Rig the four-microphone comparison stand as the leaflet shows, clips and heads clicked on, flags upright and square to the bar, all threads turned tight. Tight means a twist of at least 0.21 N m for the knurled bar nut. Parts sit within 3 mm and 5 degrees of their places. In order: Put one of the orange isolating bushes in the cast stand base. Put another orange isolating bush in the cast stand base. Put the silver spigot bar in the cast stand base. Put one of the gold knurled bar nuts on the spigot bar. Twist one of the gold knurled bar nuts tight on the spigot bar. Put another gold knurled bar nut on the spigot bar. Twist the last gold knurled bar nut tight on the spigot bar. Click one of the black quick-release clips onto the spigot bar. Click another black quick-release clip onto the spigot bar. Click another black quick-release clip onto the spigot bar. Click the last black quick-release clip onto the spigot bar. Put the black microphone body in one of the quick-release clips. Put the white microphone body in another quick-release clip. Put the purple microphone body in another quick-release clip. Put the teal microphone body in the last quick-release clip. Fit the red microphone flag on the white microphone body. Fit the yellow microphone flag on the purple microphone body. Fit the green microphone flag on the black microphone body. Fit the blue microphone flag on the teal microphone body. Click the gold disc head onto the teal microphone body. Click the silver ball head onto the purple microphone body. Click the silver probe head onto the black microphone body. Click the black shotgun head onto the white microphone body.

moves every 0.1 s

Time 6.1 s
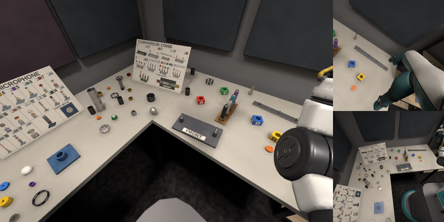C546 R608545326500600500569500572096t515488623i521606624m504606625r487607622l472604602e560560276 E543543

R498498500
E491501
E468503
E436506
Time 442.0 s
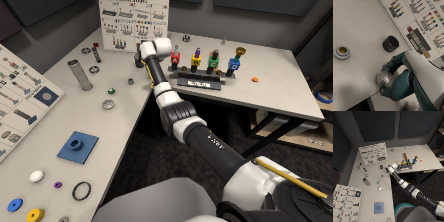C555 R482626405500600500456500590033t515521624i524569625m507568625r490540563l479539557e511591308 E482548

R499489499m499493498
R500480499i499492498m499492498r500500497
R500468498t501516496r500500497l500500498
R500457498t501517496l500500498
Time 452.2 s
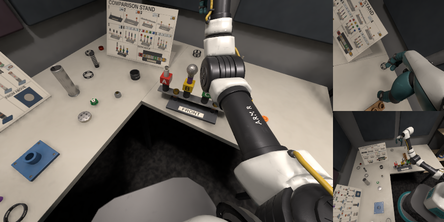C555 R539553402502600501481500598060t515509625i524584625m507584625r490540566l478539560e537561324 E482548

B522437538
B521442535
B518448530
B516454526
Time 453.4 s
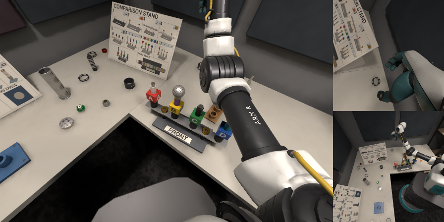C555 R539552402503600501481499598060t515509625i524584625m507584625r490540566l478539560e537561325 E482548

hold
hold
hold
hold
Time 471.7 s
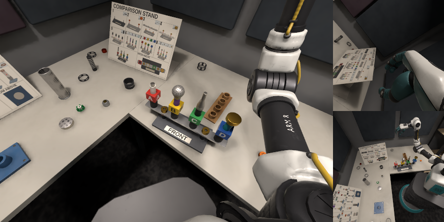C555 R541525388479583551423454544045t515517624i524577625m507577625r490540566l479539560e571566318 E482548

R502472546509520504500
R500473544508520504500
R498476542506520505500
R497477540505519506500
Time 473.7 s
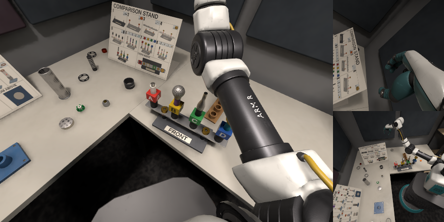C555 R519528416495594534459467585045t515517624i524577625m507577625r490540566l479539560e528546324 E482548

B505505508
B513513523
B522523539
B530531553
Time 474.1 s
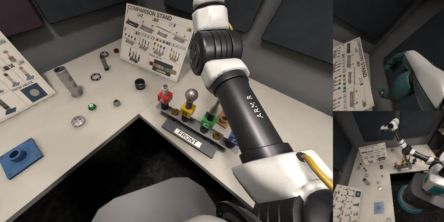C555 R517527416495594535459466585045t515517624i524577625m507577625r490540566l479539560e529545323 E482548

B535538564
B538542571
B539543572
R501496496500500500500 B536539566
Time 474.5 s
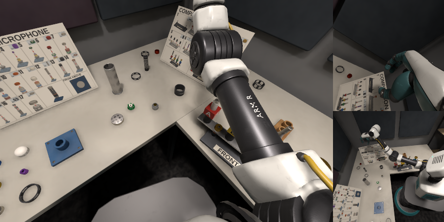C555 R518528416496594534459467585045t515517624i524577625m507577625r490540566l479539560e533545321 E482548

R504496495 B532534559
B526527548
B518518533
B509509516
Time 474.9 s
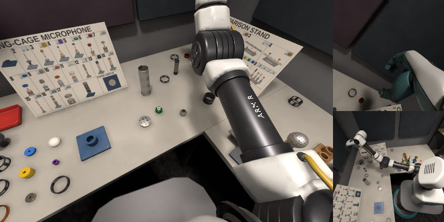C555 R520528415496594534459467585045t515517624i524577625m507577625r490540566l479539560e531546323 E482548

hold
hold
hold
hold
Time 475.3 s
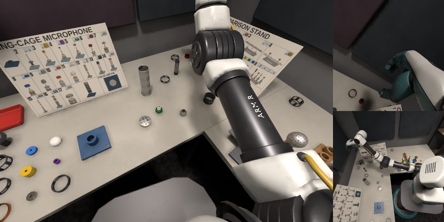C555 R519527416495594534459467585045t515517624i524577625m507577625r490540566l479539560e528546324 E482548

hold
hold
hold
hold
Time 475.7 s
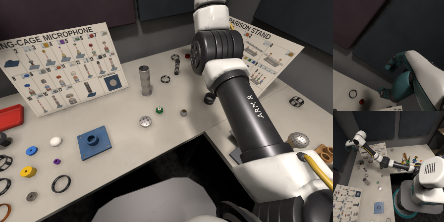C555 R519527416495594534459467585045t515517624i524577625m507577625r490540566l479539560e528545324 E482548

hold
hold
R498510499499500500500
R498524499497500499500
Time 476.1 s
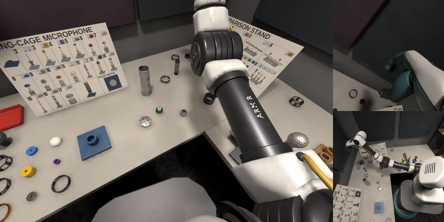C555 R518530416495594533459468585045t515517624i524577625m507577625r490540566l479539560e528546324 E482548

R499541499494500499500
R500549499493500499500
R499555499493500499500
R499555499493500499500
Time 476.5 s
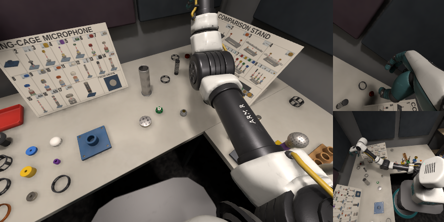C555 R518549416497597525459476588045t515517624i524577625m507577625r490540566l479539560e529558324 E482548

R498556499493500499500
R498556499492500499500
R498556499492500499500
R499555499492500499500
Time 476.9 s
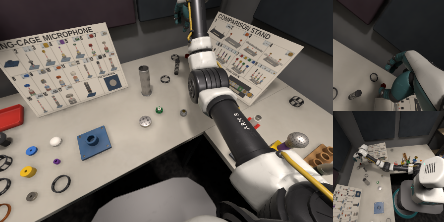C555 R518572416498599515458486590045t515517624i524577625m507577625r490540566l479539560e530570322 E482548

R499555499493500499500
R499555499493500499500
R499555500493500499500
R499552500493500499500
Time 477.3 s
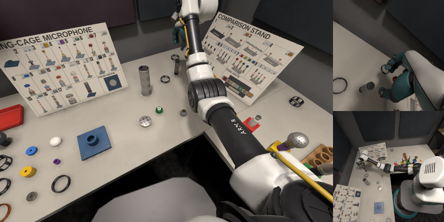C555 R518594416499600505458495591045t515517624i524577625m507577625r490540566l479539560e531578320 E482548

R499542499495500499500
R499530499496500499500
R499516498
hold
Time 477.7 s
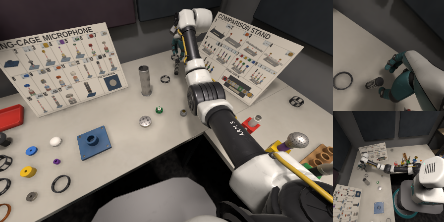C555 R518605416500600500458500591045t515517624i524577625m507577625r490540566l479539560e531580319 E482548

hold
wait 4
R499497498
hold
hold
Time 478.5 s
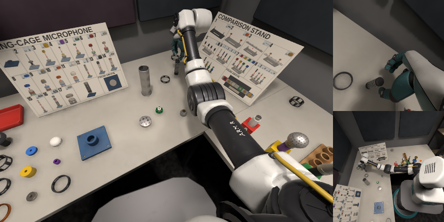C555 R518604416500600500458500591045t515517624i524577625m507577625r490540566l479539560e531580319 E482548

hold
R500506498
R500515497
R500522497
R500522498
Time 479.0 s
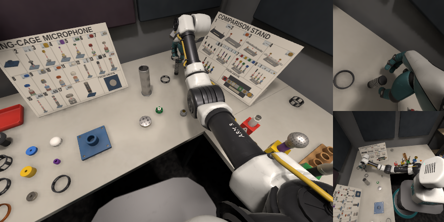C555 R518610415500600500458500591045t515517624i524577625m507577625r490540566l479539560e531583318 E482548

R500521498
R500521498
R500520498
R499516499
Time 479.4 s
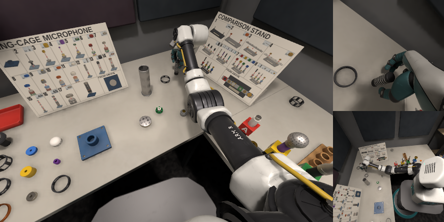C555 R518618415500600500458500591045t515517624i524577625m507577625r490540566l479539560e532586316 E482548

R499510498
R499503498
hold
hold
Rt500505500i500496500m500495500
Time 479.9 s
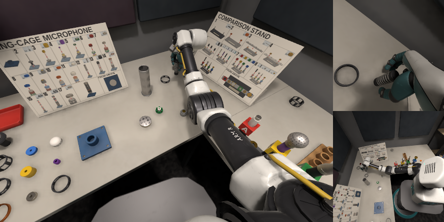C555 R518621415500600500458500591045t515517624i524577625m507577625r490540566l479539560e532588316 E482548

hold
Rm500495500
Rt499504500i500496500m500495500
Rm500495500
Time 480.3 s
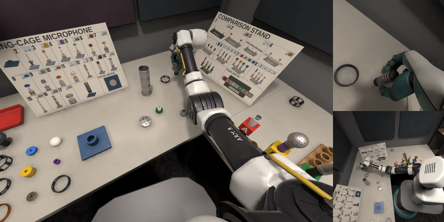C555 R518621415500600500458500591035t515522624i524572625m507571625r490540566l479539560e532588316 E482548

Rt500503500i500497500m500495500
Rt500503500i500497500m500495500
Rt500504500i500497500m500495500
Ri500497500m500495500
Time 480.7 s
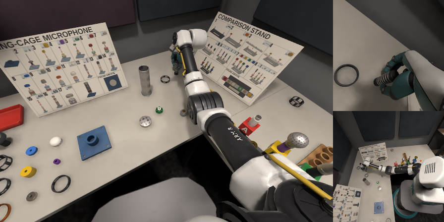C555 R518621415500600500458500591026t515525624i524568625m507564625r490540566l479539560e532588316 E482548

Rt500504500i500497500m500495500
Rt500501500i500497501m499500500
Rt500499500i500497501
Ri500496500m500501499
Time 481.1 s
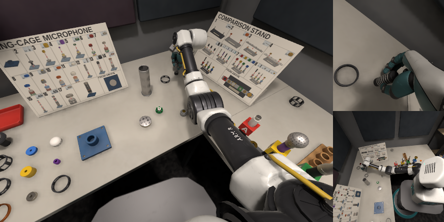C555 R518621415500600500458500591022t515527624i524565626m506563626r490540566l479539560e532588316 E482548

Ri500494500
Ri500494500
Ri500494500
Rt501507499i500498499m500498500r500500499
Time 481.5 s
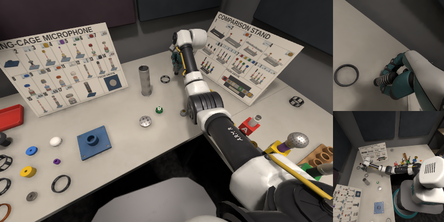C555 R518621415500600500458500591022t515525624i524559626m506563625r490540566l479539560e532588316 E482548

Rt501515496i499496497m500495498r500500497l500500498
Rt502516496i499496497m500495498l501500497
Ri498493497m500494497r500500497
R500496499t502515496i498491497m499493497r500500497l501500497
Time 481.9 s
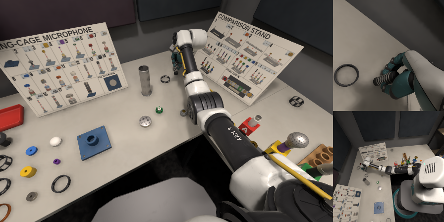C555 R518621415500600500458500591018t515529624i524561625m507562625r490540563l479539557e532588316 E482548

R499494499t502518495i498489497m499491497r500500497
R499488499m499492497r500500497l500500497
R499480498m500492497r500500497
R495470495l500500498
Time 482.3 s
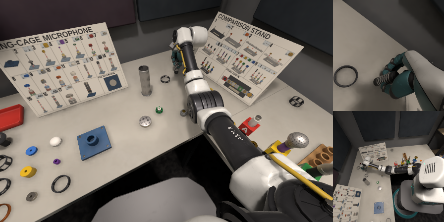C555 R518618415500600500458500591017t515529624i524560626m506562625r491540560l479539554e531586316 E482548

R488463491r500501497l500501498
R478456486500499500500
R471451482500498500500
R467449479500498499500t501520494i498489496m499491496r499501499l500501499
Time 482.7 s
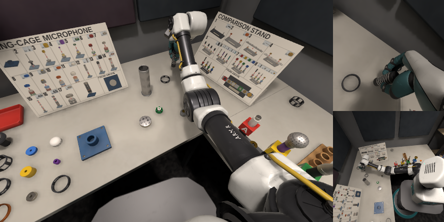C555 R511603411500600500457500590017t515529624i524560625m506562625r491541557l479540552e527584316 E482548

R465449477500498499500t502522492i498487495m499490495
R465450478500498500500t502525491i497486495m499488495r499501499l500501499
R466450478499498500500t503526490i497486494r500502499l500501499
R466450479499498500500m500488495
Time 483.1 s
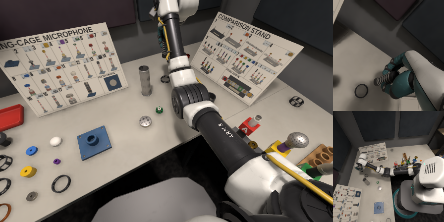C555 R498584403500600500455500589016t515529624i524560625m505561625r490542556l478541551e518579316 E482548

R466449478500498500500t502518494i498489496m501491496
R469454480500498500500t502517495
R476464484m500492497
R484476489
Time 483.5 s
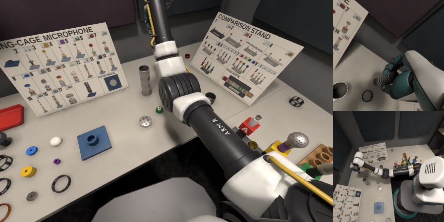C555 R487568396500600500453500588017t515529624i524560625m507561625r490543556l478541551e509570316 E482548

hold
hold
hold
hold
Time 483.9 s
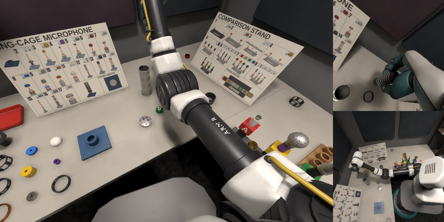C555 R485565395500600500453500588017t515528624i524560625m506561625r490543556l478541551e507568316 E482548

B499500499
B494501493
B485504481
B473507467
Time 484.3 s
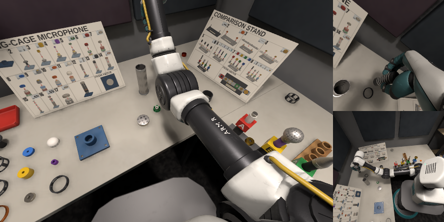C555 R486566394500600499453501588017t515528624i524560625m506561625r490543556l478541551e506568315 E482548

R500495494 B462509453
B453512441
B446515432
B440517425
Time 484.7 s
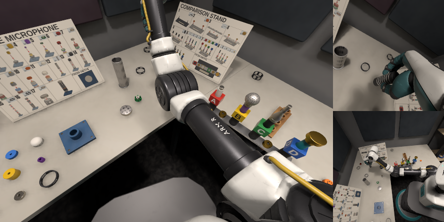C555 R485565394500600500453500588017t515528624i524560625m506561625r490543556l478541551e504568318 E482548

B438517422
B438518421
B439517423
B442516427
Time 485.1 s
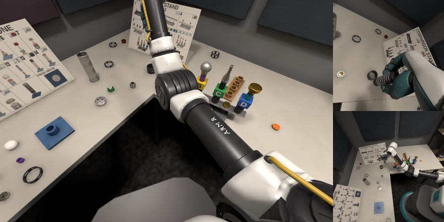C555 R485565395500600500453500588017t515528624i524560625m506561625r490543556l478541551e504568319 E482548

B450514437
B457512446
B467509457
B478505472
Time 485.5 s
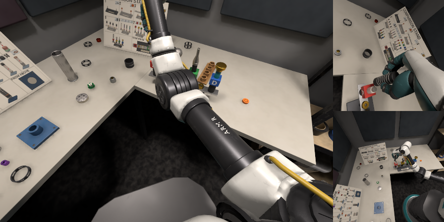C554 R485565396500600500453500588017t515528624i524559625m506561625r490543556l478541551e506568319 E482548

B489502486
Rt502519494i498490496m500492496
hold
hold
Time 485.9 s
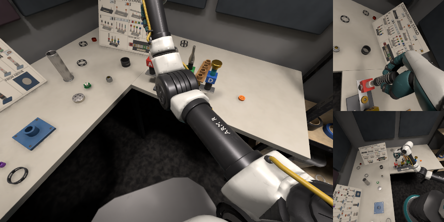C555 R485566396500600500453500588017t515528624i524559625m507561624r490543556l478541551e508568315 E482548

hold
hold
hold
hold
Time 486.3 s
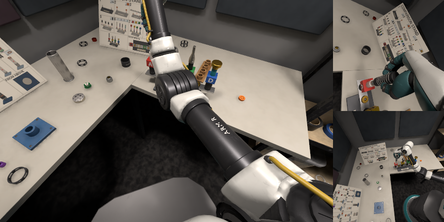C555 R485565395500600500453500588017t515528624i524559625m507561624r490543556l478541551e507568316 E482548

hold
hold
hold
R499503499
R499509499
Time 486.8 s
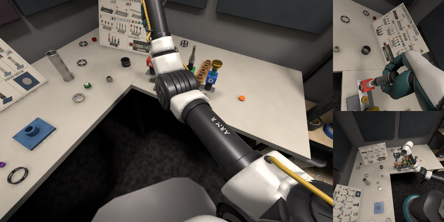C555 R485566395500600500453500588017t515528624i524559625m507561624r490543556l478541551e507568316 E482548

R499512500
R500509500
R500505499
hold
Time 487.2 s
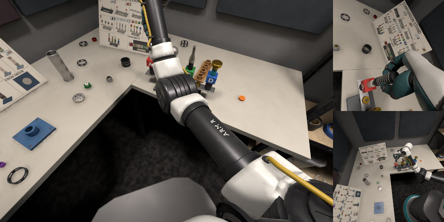C555 R485570396500600500453500588017t515528624i524559625m507561624r490543556l478541551e508571315 E482548

hold
hold
R497501499499499498500
R496503500499499496500i498491497
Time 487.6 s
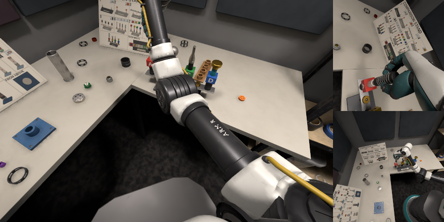C555 R485571396502600499453502588017t515528624i524560625m507561624r490543556l478541551e507571315 E482548

R497504500
R498503499
R500504498
R500505498
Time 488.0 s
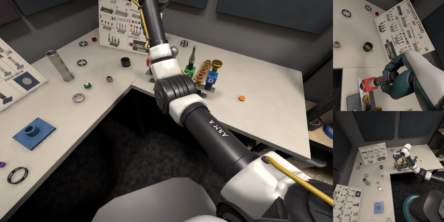C555 R485573396504600499452503588017t515529624i523560625m507561624r490543556l478541551e507571315 E482548

R500505498
R499505499
R499507499t502520494i498490497m499491497
R499510499t503523492i498488496m499490496
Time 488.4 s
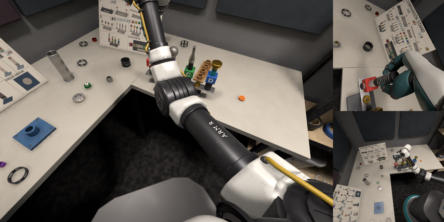C555 R485574396503600500452502588017t515529624i523560625m506561624r490543556l478541551e507573315 E482548

R499513499t503525491i498487495m499488495
R499515499t503527490i498486495
R500514499
hold
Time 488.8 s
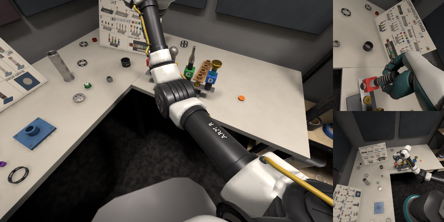C555 R485576397503600500452501588016t515529624i524559625m506561624r490543556l478541551e507574315 E482548

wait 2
R499507498
R499504498
R499501499
R499498499
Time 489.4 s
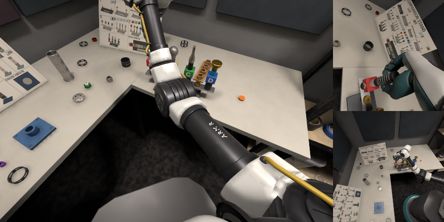C555 R485576397504600499452502588016t515529624i524559625m506561624r490543556l478541551e507574314 E482548

R499496498
R500494497
R500493497t503523492i498488495m500490496
R500494498t502518495i498490497m500492497
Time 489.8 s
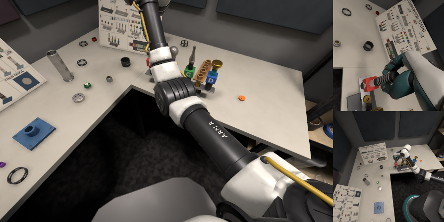C555 R485575396504600499452503588017t515529624i524559625m506562625r490543556l478541551e507573314 E482548

R499498498
R499502498t502519494
Ri498490496
hold
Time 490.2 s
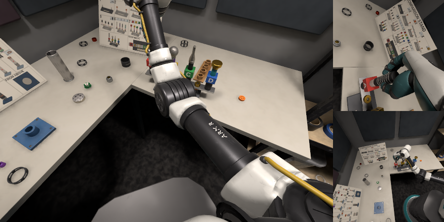C555 R485575396504600499452503588017t515529624i524560625m506562625r490543556l478541551e507574314 E482548

hold
Rt501510497i499495498m500496498
Rt500499500i500500501m500499500
Rt500498500i500502500m500502500
Rt500496500i500504500m500504500
Rt500491500i500513499m500511500r500499502l500499501
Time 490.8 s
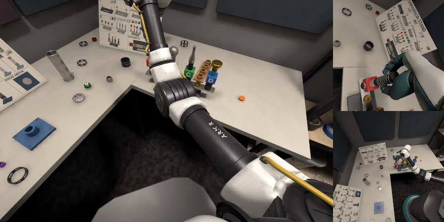C555 R485575396504600499452503588024t515525624i524563626m506565625r490543556l478541551e507573314 E482548

Rt500488500i499516499m500514500r500497503l501498505
Rt500493500i499512500m500510500r500498506l500499504
Rr500499504l500499503
Ri500501500r500500503l500499504
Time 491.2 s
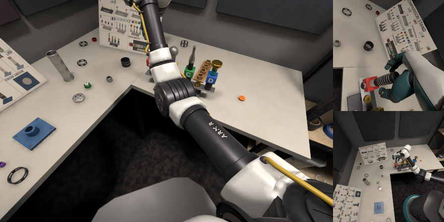C555 R485575396504600499452503588045t515517624i523577625m506577625r490540561l478540555e507573314 E482548

Rr500500502l501499504
Ri500499500r500500502l501500504
Rr500500502
R499492499r500500502
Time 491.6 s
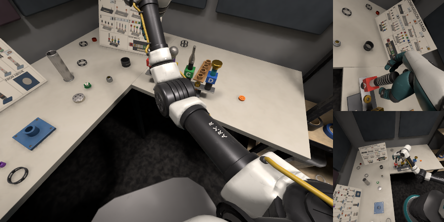C555 R485575396504600499452503588045t515517624i523576625m506577625r490540564l479539559e507573314 E482548

R499481499r500500502
R499470498r500500502
R499465498
R493470494500496501500
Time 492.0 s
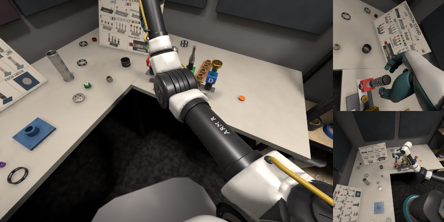C555 R484565396503600499452502588045t515517624i523576625m506577625r490540566l479539560e506567316 E482548

R481483486500491501500
R469500478500485501500
R460511472501482501500
R456517470500480502500
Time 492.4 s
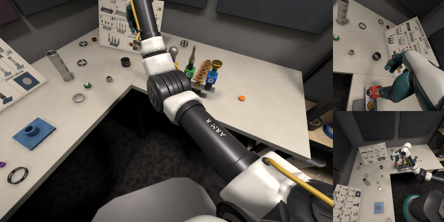C555 R473566388502600500436501577045t515517624i523576625m506577625r490540566l479539560e502567313 E482548

R455519469500480502500
R461516473500482502500
R469513478500486501500
R481507486500491501500
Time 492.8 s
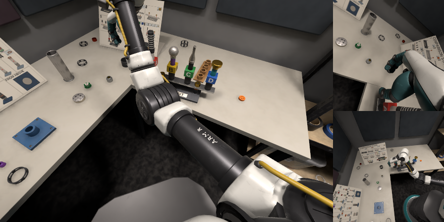C555 R459572379500600500421500561045t515517624i523576625m506577625r490540566l479539560e496573308 E482548

R490503493
hold
hold
hold
